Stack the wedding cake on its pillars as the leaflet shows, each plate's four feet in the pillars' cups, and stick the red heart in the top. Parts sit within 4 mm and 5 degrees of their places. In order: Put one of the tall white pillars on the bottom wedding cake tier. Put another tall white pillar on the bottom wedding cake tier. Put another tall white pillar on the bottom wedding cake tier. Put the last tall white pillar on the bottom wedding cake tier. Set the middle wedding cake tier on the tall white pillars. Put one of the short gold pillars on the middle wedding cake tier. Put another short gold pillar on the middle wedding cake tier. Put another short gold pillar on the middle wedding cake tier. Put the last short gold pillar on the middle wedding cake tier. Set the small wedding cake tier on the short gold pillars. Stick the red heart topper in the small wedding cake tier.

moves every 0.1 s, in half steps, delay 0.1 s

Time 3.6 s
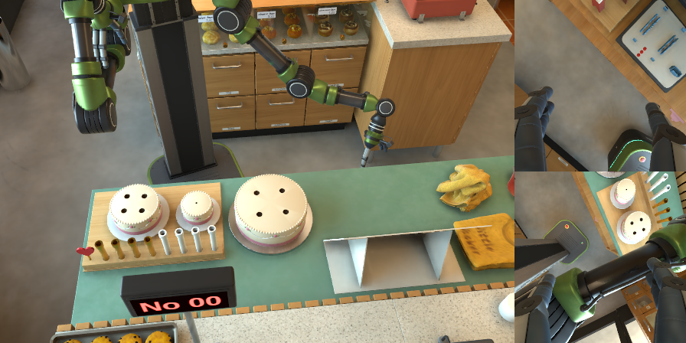C551 R385718547508599486475488404126t500425646i512574647m488574647e380733491 L617868566515598491430504429126t500575645i512426647m488426647e538800607

R496446502e504450501 L497444500e501444498
R497448500e503452500 L497446500e501444498
R497446500e503450500 L497442500e501444498
R496446502e503450500 L497444500e501444498
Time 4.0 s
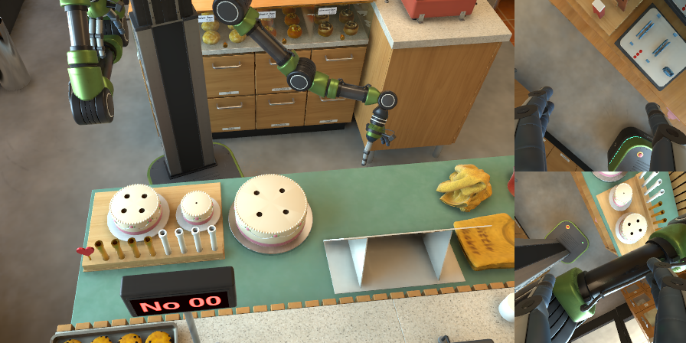C551 R385709547508599486475489404126t500425646i512574647m488574647e380724491 L617858566515598491430504429126t500575645i512426647m488426647e538791607

R496444502e503448500 L497442500e501444498
R496446502e503450500 L497444500e501444498
R496444502e503450500 L499442502e501444498
R496448502e503452500 L499444502e501444498
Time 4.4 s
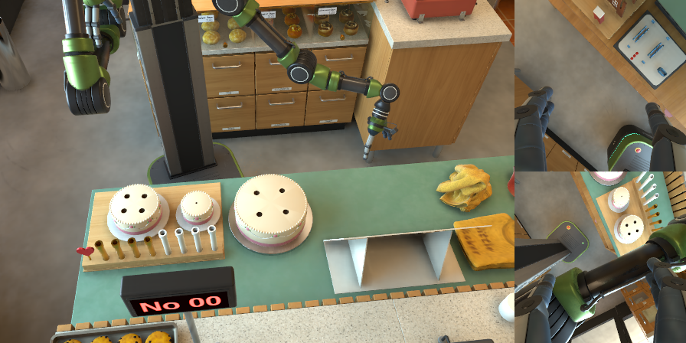C551 R385699547508599486475489404126t500425646i512574647m488574647e380714491 L617849566515598491430504429126t500575645i512426647m488426647e538781607

R496450502e503454500 L499446502e503444500
R496448502e503452500 L497446500e501446498
R497448500e503454500 L497448500e501446498
R497448500e503452500 L497446500e501446498
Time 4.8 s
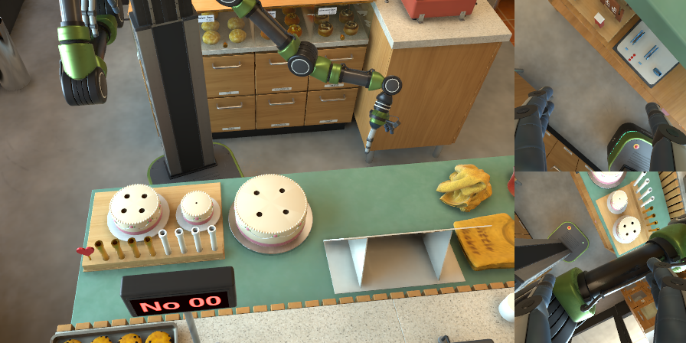C551 R385690547508599486475489404126t500425646i512574647m488574647e380705491 L617840566515598491430504429126t500575645i512426647m488426647e538772607

R496448502e503452500 L497446500e501446498
R496448502e503452500 L497444500e501446498
R496448502e503452500 L497446500e501446498
R496448502e503452500 L496446502e501446498
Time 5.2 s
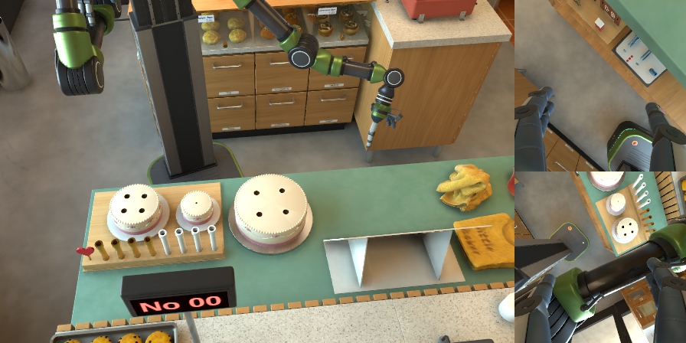C551 R385681547508599486475489404126t500425646i512574647m488574647e380696491 L617831566515598491430504429126t500575645i512426647m488426647e538763607

R496448502e503452500 L498446503e501444498
R496446502e503452500 L499444502e501444498
R496448502e503452500 L499444502e501446498
R496450502e503454500 L497446500e501446498
